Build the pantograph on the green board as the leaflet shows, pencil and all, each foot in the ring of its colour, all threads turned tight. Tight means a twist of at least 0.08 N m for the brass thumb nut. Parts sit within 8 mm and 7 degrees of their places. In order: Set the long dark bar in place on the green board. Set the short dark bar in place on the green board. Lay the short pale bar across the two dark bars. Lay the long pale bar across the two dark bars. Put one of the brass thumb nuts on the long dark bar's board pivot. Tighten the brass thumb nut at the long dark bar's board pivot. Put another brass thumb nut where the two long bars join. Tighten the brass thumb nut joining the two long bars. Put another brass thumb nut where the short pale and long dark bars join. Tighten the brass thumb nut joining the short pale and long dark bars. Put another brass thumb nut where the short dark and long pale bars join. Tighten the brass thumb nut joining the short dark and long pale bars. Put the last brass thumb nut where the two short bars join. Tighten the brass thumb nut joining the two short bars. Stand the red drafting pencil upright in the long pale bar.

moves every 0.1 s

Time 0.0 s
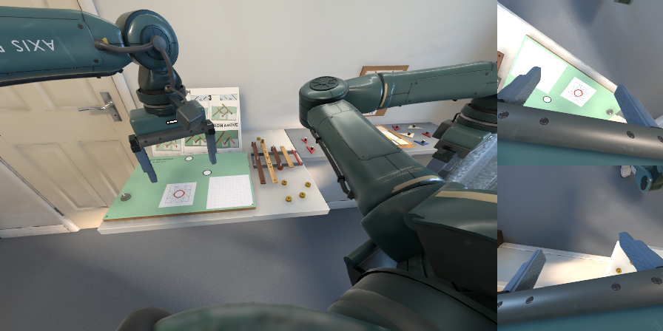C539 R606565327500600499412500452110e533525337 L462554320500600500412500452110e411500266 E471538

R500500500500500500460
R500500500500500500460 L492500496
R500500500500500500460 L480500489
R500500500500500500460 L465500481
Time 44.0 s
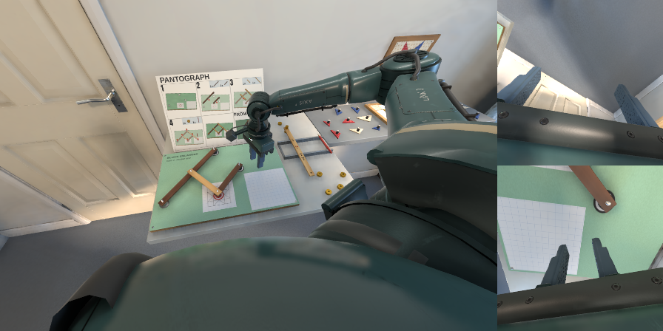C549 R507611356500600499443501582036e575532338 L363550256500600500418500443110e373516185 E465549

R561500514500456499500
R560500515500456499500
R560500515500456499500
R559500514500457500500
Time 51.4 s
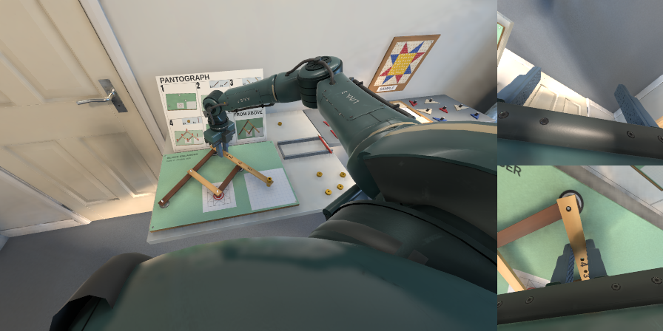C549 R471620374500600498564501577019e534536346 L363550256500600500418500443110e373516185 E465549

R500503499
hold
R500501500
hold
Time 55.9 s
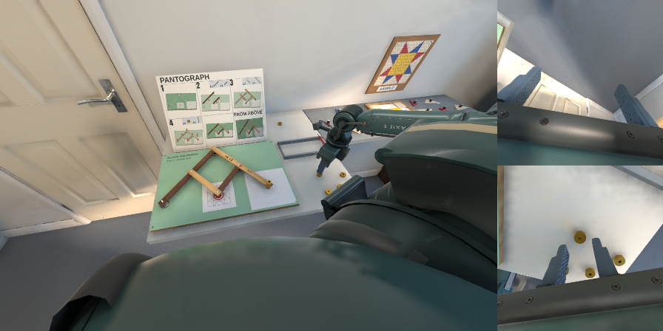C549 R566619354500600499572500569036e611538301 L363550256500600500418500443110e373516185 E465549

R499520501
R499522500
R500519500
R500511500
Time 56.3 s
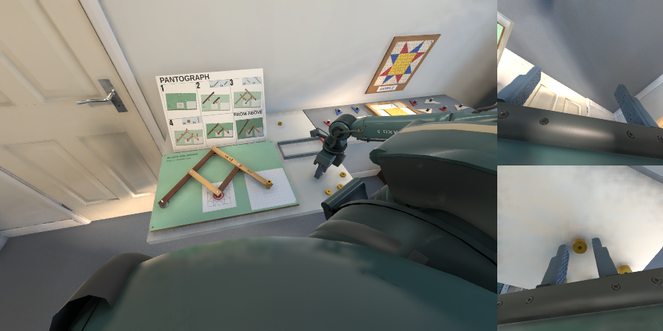C549 R566628354500600499572500569036e609537305 L363550256500600500418500443110e373516185 E465549

hold
hold
R500500500500501500464
hold
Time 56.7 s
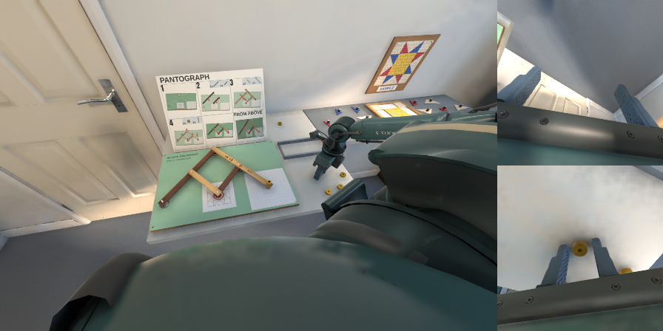C549 R566629354500600499572500569032e608537306 L363550256500600500418500443110e373516185 E465549

hold
hold
hold
hold
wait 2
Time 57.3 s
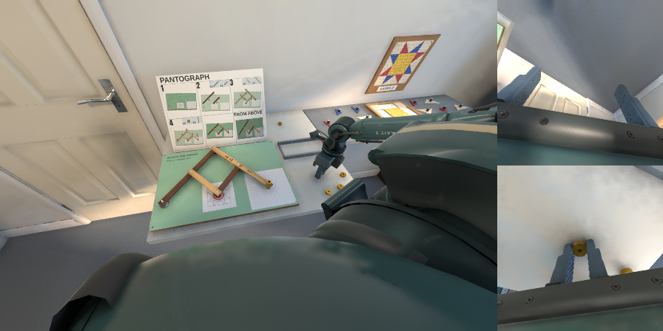C549 R566629354500600499573500569020e608537306 L363550256500600500418500443110e373516185 E465549

R500485500
R499469500500499500500
R496459499500497500500
R490457498500492500500
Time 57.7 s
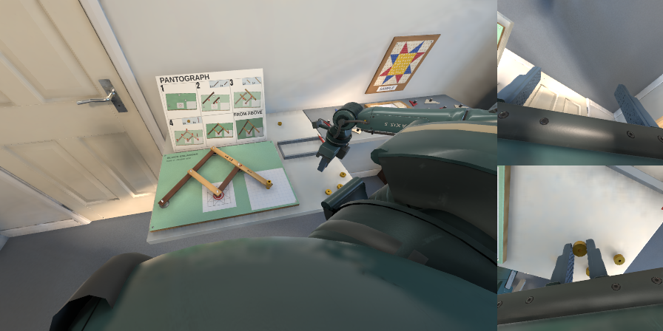C549 R564615354500600500570500571020e611537301 L363550256500600500418500443110e373516185 E465549

R474470494499478500500
R456487489499464499500
R443497487500454499500
R437499486500450500500
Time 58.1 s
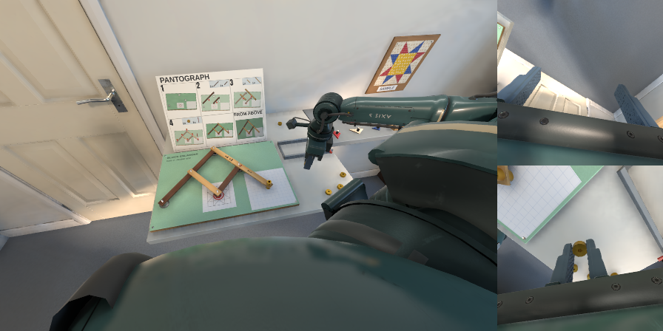C549 R544609350501600499520501598020e606535309 L363550256500600500418500443110e373516185 E465549

R436500485499448501500
R436500485499448501500
R435500484500448501500e454492544 Le500500500
R435500484500448501500e447491542
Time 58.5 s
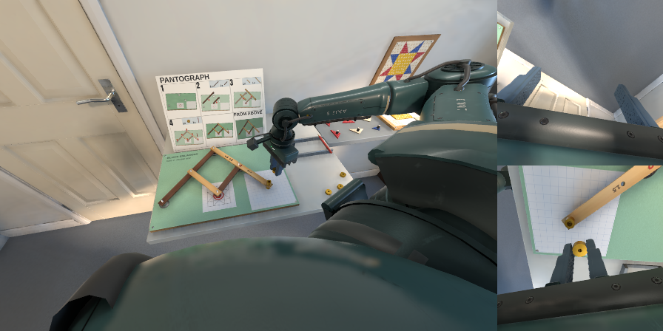C549 R516610343501600499444501583020e589533329 L363550256500600500418500443110e373516185 E465549

R437499486500448501500e441492537
R437500485500448500500
R436500485500448501500
R436500485499449501500
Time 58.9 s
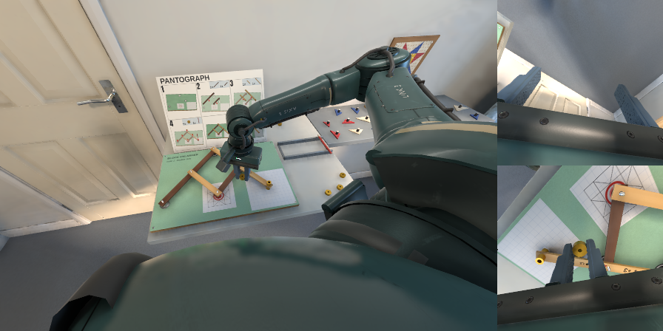C549 R492610337501600499404501528020e562532343 L363551256500600500418500443110e373516185 E465549

R436500485500448500500e434497512
R436500485500447501500
R436499485500448501500
R436499484500448501500
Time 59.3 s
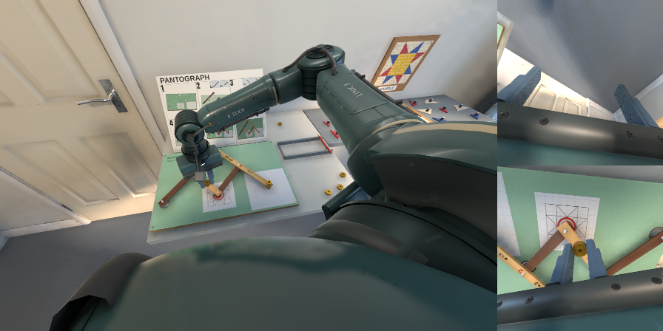C549 R460610330501600499417500444020e533531346 L363550256500600500418500443110e373516185 E465549

R436500485500448501500
R437500485500448500500
R443500486500453500500
R451501489500459501500
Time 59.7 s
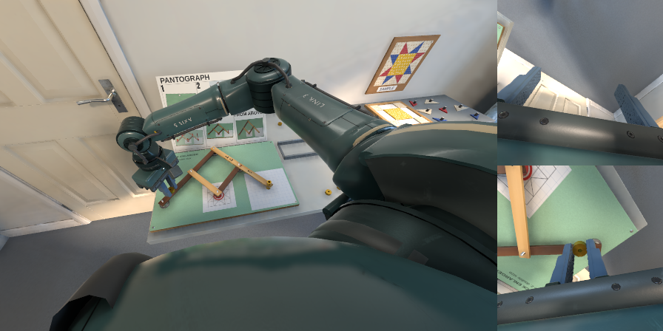C549 R434610323501600498476498403020e507535339 L363550256500600500418500443110e373516185 E465549

R466505493500471501500
R481509497501483501500
R492508499501493501500
hold
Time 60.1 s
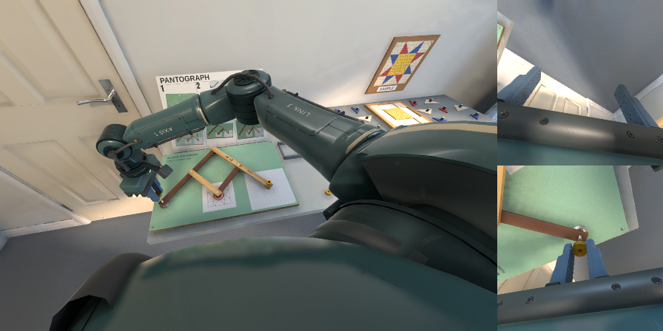C549 R426613322500600499499499400020e497538333 L363550256500600500418500443110e373516185 E465549

R501500501500500500500
R501500501
hold
R500501500
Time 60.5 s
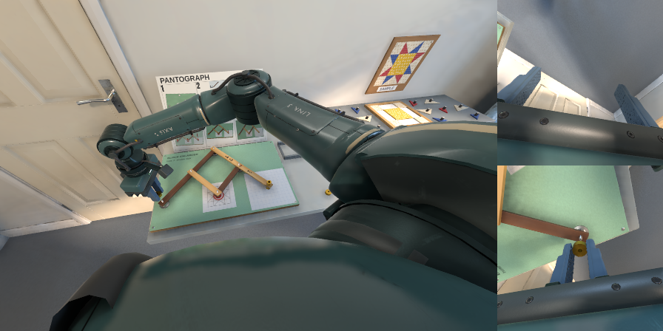C549 R426613322500600499499499400020e498538333 L363550256500600500418500443110e373516185 E465549

R500504500
R500508500
R500510500
R500510500
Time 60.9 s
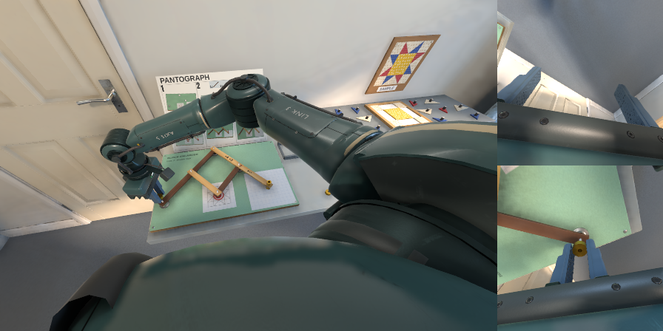C549 R426617322501600499499499400020e497540333 L363550256500600500418500443110e373516185 E465549

R500508500
R500506500
hold
hold
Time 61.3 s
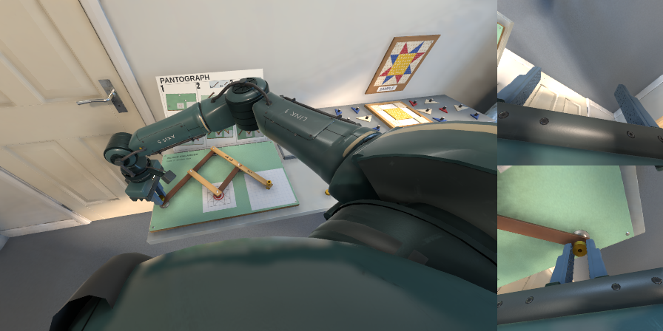C549 R426619322500600499499499400020e497541332 L363550256500600500418500443110e373516185 E465549

hold
R499502500
R499504500
R500506499
R500506499
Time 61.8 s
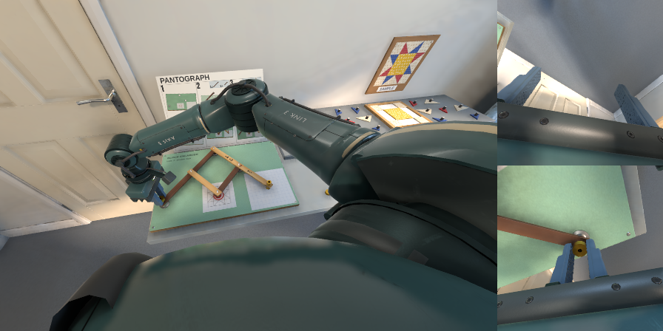C549 R426620322501600499498499400020e497542332 L363550256500600500418500443110e373516185 E465549

hold
R500501500
hold
hold
R500501500500523500500
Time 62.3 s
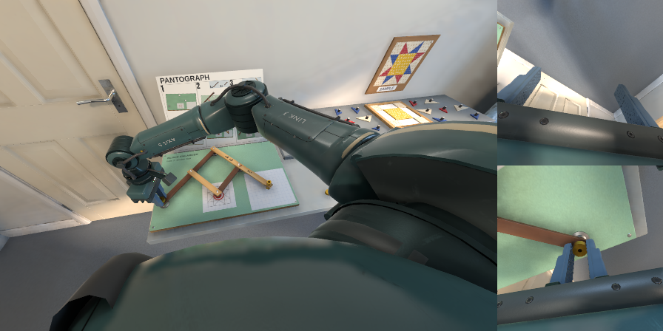C549 R426621322500600499494499400020e496543332 L363550256500600500418500443110e373516185 E465549

R500501500500547500500
R500501500500556500500e499497500
R500501500500557500500
R500501500500557500500
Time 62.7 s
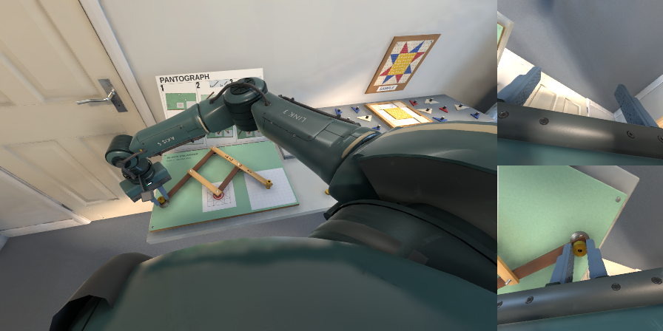C549 R426620322501600499423500437020e496541332 L363550256500600500418500443110e373516185 E465549

R500501500500556500500
R500501500500556500500
R500501500500557500500
R500501500500557500500
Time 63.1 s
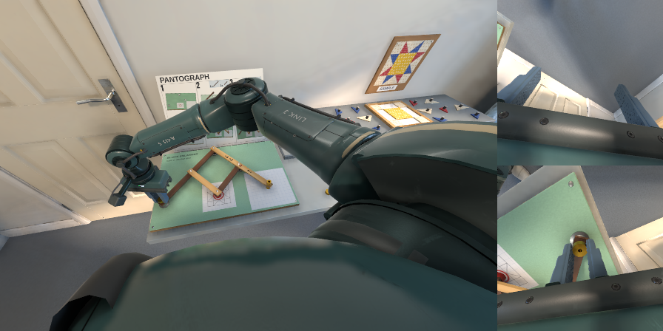C549 R426620322501600499401501516020e496541332 L363550256500600500418500443110e373516185 E465549

R500501500500556500500
R500501500500556500500
R500501500500557500500
R500501500500556500500e500497500
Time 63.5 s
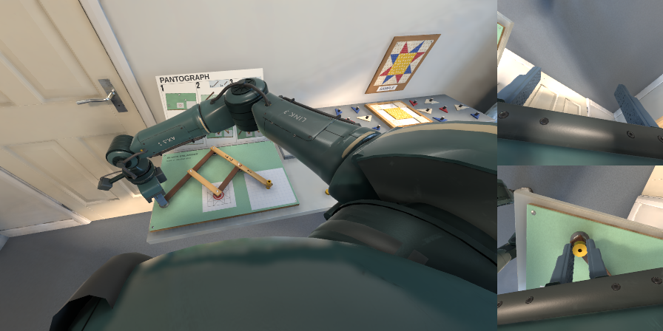C549 R426620322501600499447501584020e496542332 L363550256500600500418500443110e373516185 E465549

R500501500500556500500
R500501500500556500500
R500501500500556500500
R500501500500557500500
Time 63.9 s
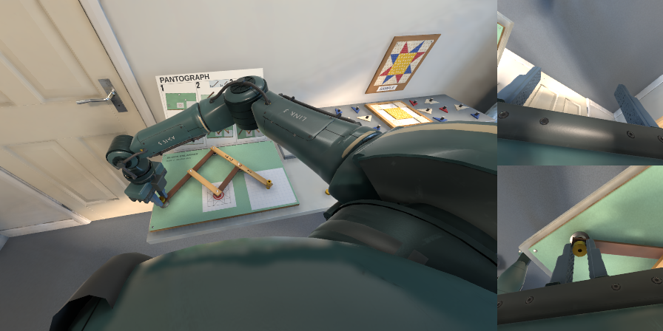C549 R427620322500600499527501596020e496541332 L363549256500600500418500443110e373516185 E465549

R500501500500557500500
R500501500500556500500
R500501500500557500500
R500501500500557500500e498496499
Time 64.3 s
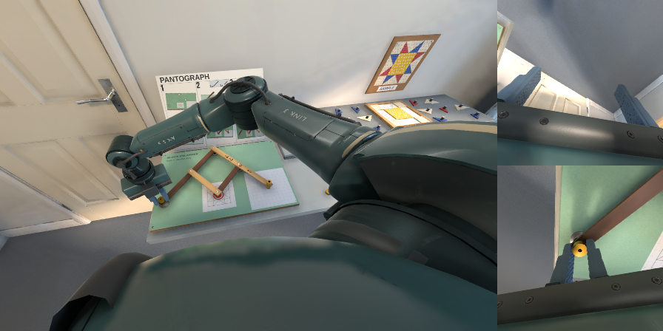C549 R426620322500600499590500543020e496541332 L363550256500600500418500443110e373516185 E465549

R500501500500556500500
R500501500500556500500
R500501500500557500500
R500501500500557500500
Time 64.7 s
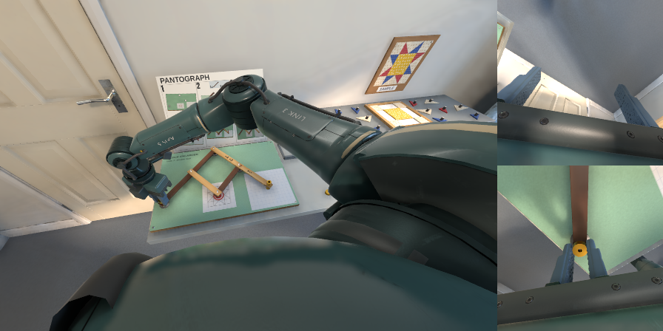C549 R426621322500600499592499461020e496540332 L363550256500600500418500443110e373516185 E465549

R500501500500552500500
R500501500500533500500
hold
R500501500500502500500
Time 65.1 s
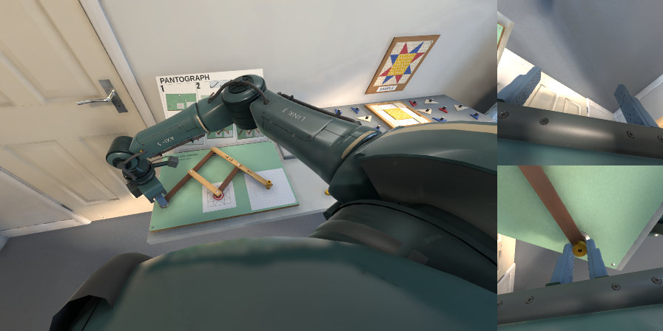C549 R426621322500600499570499428020e496540332 L363550256500600500418500443110e373516185 E465549

hold
hold
R500501500500499500510
R500501500500499500508
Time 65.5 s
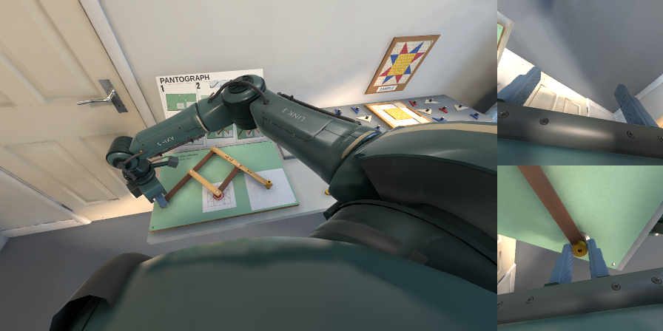C549 R426621321500600499569499428027e496540332 L363550256500600500418500443110e373516185 E465549

hold
hold
R500499500500496500500
R500499500500476500500
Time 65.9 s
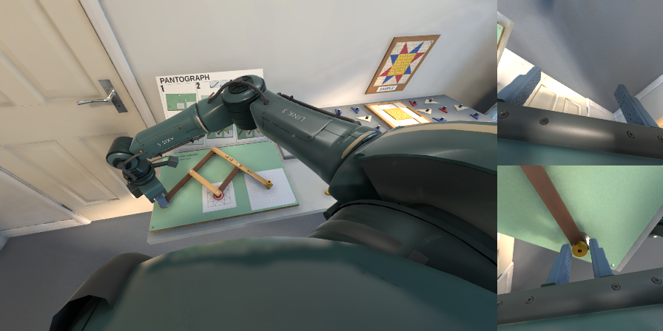C549 R426621321500600499574499433028e496540332 L363550256500600500418500443110e373516185 E465549

R501499501500455500500
R501499501500445500500
R500499500500443500500
R499500500500443500500
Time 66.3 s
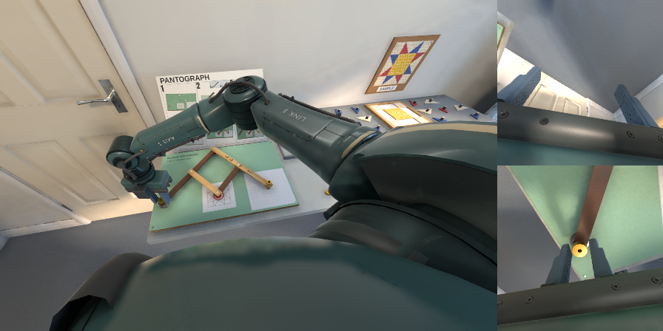C549 R426621322501600499600500508028e496541332 L363550256500600500418500443110e373516185 E465549

R500500500500443500500
R500500500500443500500
R500500500500443500500
R500500500500443500500
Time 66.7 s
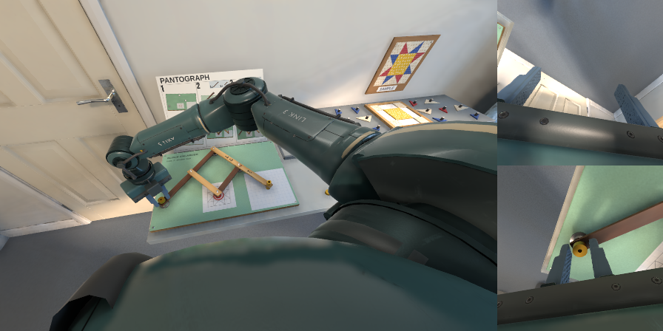C549 R426621322501600499567500574028e496541332 L363550256500600500418500443110e373516185 E465549

R500500500500443500500
R500500500500443500500
R500500500500443500500
R500501500500443500500
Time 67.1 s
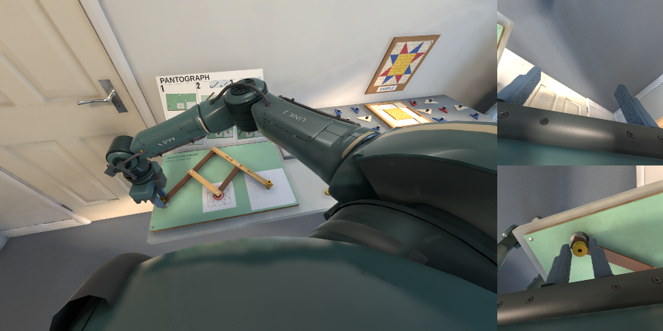C549 R426621322501600499478501598028e496542332 L363550256500600500418500443110e373516185 E465549

R500501500500443500500
R500500500500443500500
R500500500500443500500
R500500500500443500500
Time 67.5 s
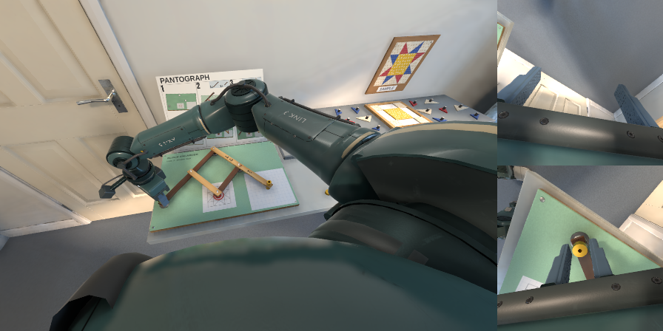C549 R426621322500600499412501547028e497542332 L363550256500600500418500443110e373516185 E465549

R500500500500443500500
R500500500500443500500
R500500500500443500500
R500500500500443500500
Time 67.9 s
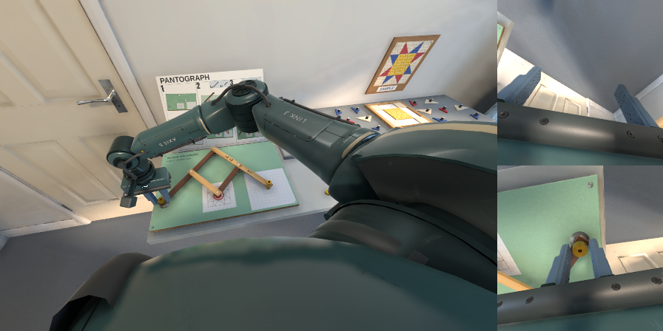C549 R426621322500600499407500464028e497542332 L363550256500600500418500443110e373516185 E465549

R500500500500447500500
R500500500500467500500
hold
hold
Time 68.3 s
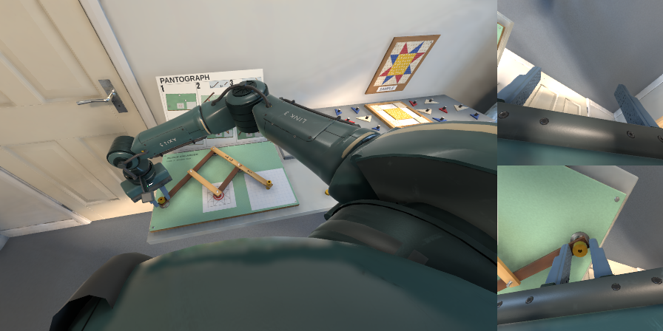C549 R426621322500600499428499430028e497543332 L363550256500600500418500443110e373516185 E465549

R500500500500500500500
hold
R500500500500500500472
hold
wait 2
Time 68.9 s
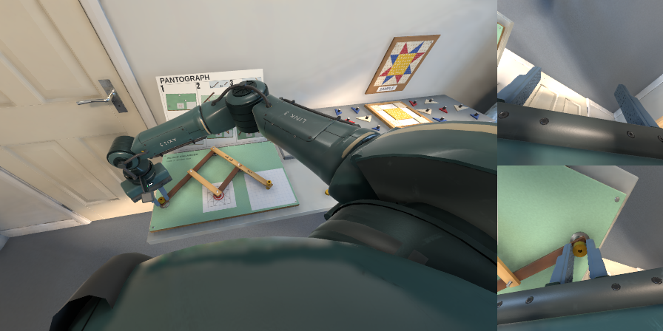C549 R426621322500600499428499430020e497543332 L363550256500600500418500443110e373516185 E465549

R500500500500504500500
R500500500500524500500
R500500500500545500500e499497500
R500500500500555500500
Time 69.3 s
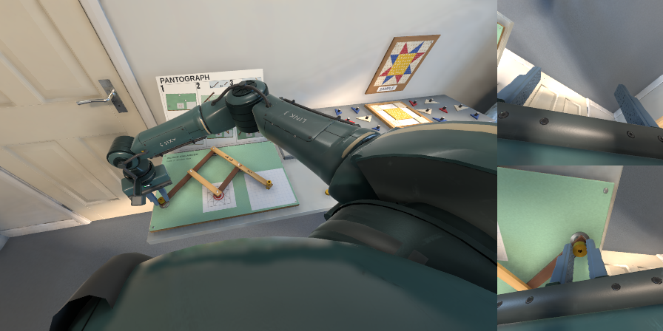C549 R426621322500600499409500459020e497542332 L363550256500600500418500443110e373516185 E465549

R500500500500557500500
R500500500500557500500
R500500500499557500500
R500500500499557500500
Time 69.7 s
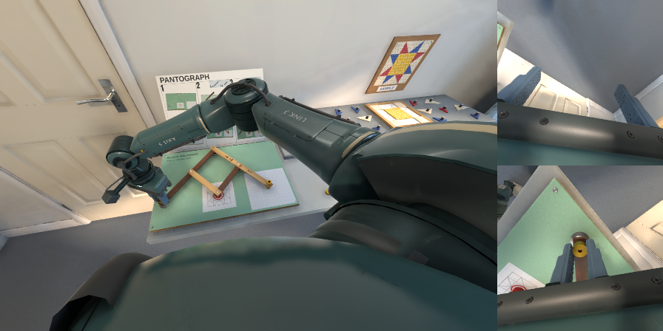C549 R426621322500600499409501542020e497542332 L363550256500600500418500443110e373516185 E465549

R500500500500557500500
R500500500500557499500e499496499
R500500500500557500500
R500500500500557500500
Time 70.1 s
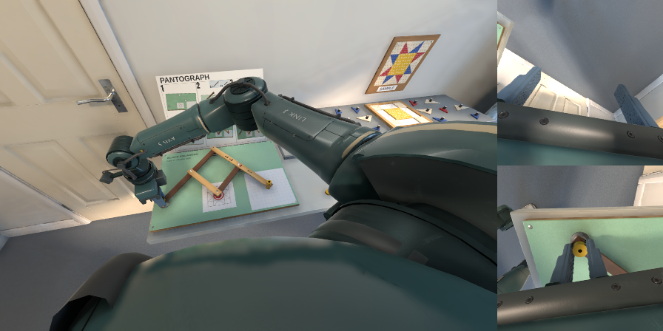C549 R426621322500600499472501596020e496541332 L363550256500600500418500443110e373516185 E465549

R500500500499557500500
R500500500500557500500
R500500500500557500500
R500500500500557500500
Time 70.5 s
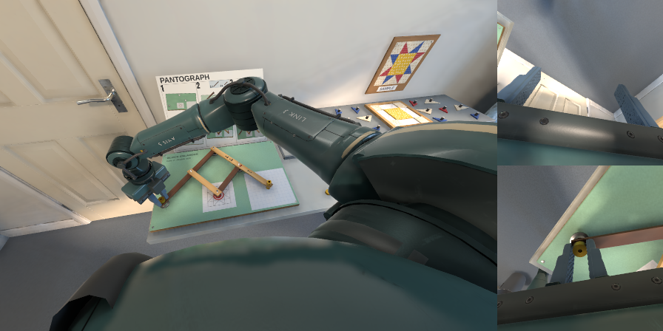C549 R426621322500600499554501584020e496541332 L363550256500600500418500443110e373516185 E465549

R500500500500557500500
R500500500500557500500e500497500
R500500500500557500500
R500500500500557500500
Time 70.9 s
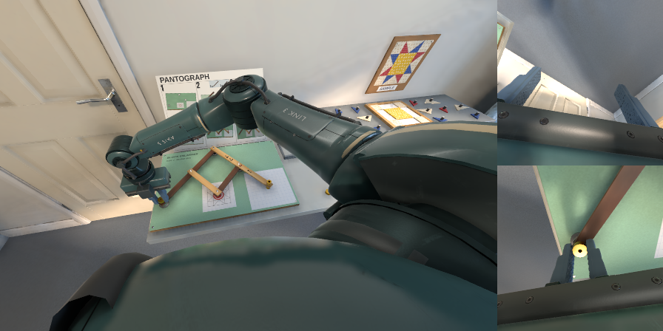C549 R426620322500600499599500514020e496540332 L363550256500600500418500443110e373516185 E465549

R500500500500557500500
R500500500500557500500
R500500500500554500500
R500500500500533500500
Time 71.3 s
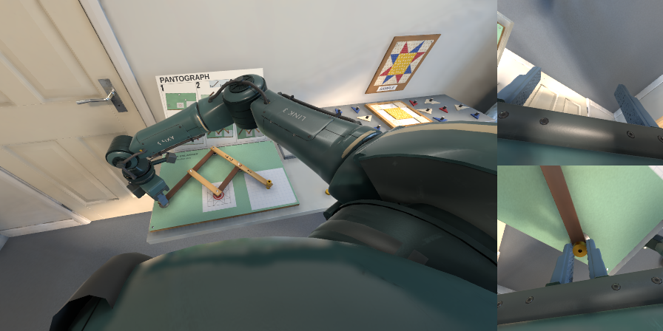C549 R426620322501600499582499443020e496540332 L363549256500600500418500443110e373516185 E465549

R500500500500512500500
hold
hold
R500500500500499500510
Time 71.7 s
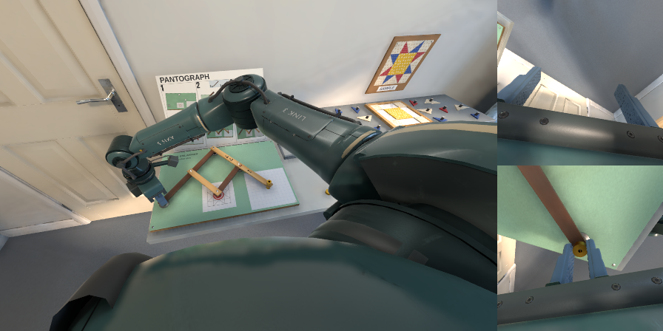C549 R426621322501600499569499428020e496540332 L363550256500600500418500443110e373516185 E465549

R500500500500499500508
hold
hold
R500500500500496500500
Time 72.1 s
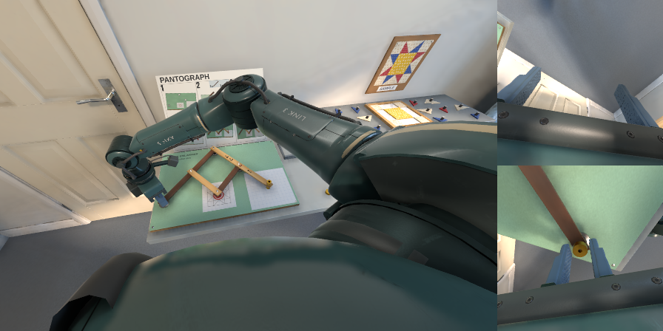C549 R426620322501600499570499429028e496540332 L363550256500600500418500443110e373516185 E465549

R500500500500477500500
R500500500500455500500
R500500500500445500500
R500500500500443500500
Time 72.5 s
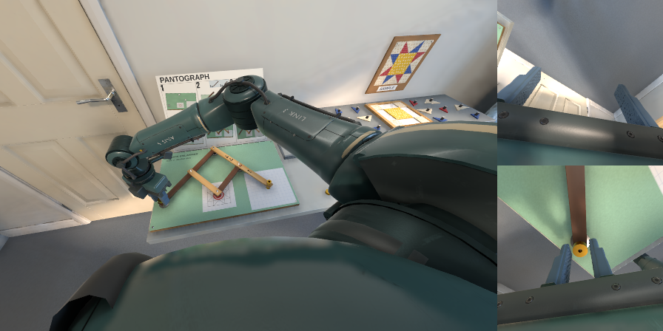C549 R426620322501600499597499476028e496540332 L363550256500600500418500443110e373516185 E465549

R500500500500443500500e500498500
R500500500500443500500
R500500500500443500500
R500500500500443500500
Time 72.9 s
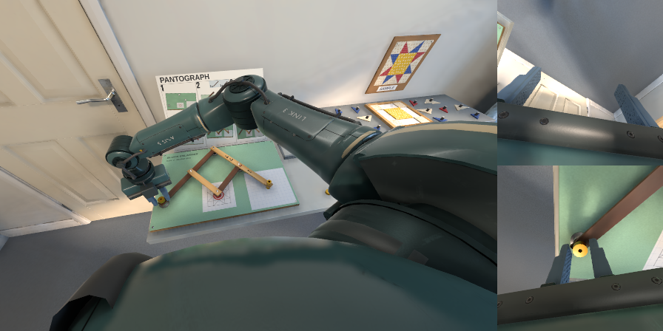C549 R426620322500600499587500549028e496540332 L363550256500600500418500443110e373516185 E465549

R500500500500443500500
R500500500500443500500
R500500500500443500500
R500500500500443500500
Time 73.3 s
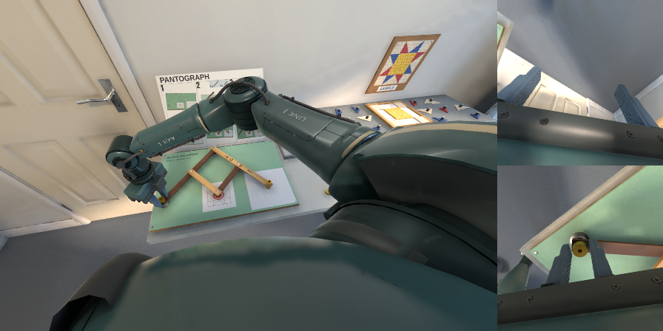C549 R426620322500600499510501600028e496541332 L363550256500600500418500443110e373516185 E465549

R500500500500443500500
R500500500500443500500
R500500500500443500500
R500500500500443500500
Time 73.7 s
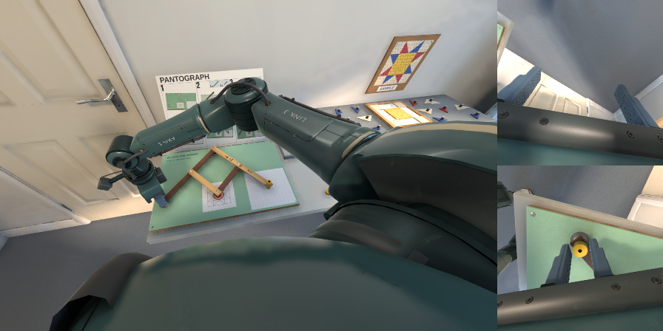C549 R426620322500600499431501573028e497541332 L363550256500600500418500443110e373516185 E465549

R500500500500443500500
R500500500500444500500
R500500500500443500500
R500500500500443500500
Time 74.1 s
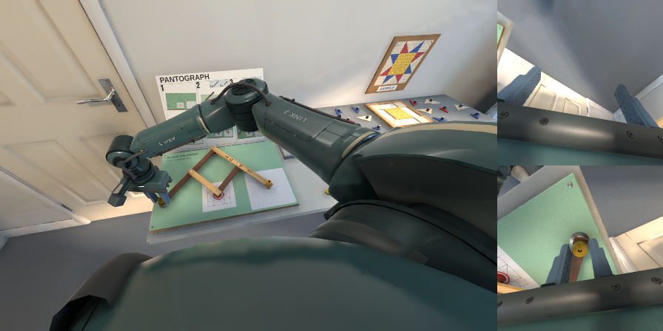C549 R426620322500600499400500506028e497542332 L363550256500600500418500443110e373516185 E465549

R500500500500443500500
R500500500500447500500
R500500500500467500500
R500500500500488500500
